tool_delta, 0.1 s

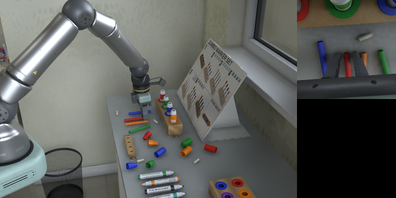R -34 749 1306, 7 100 2, 22 0 -97, 26. Base. Camera 763, -1 46 89, 100 2 0

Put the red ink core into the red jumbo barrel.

R500501500500500500474 B500500500
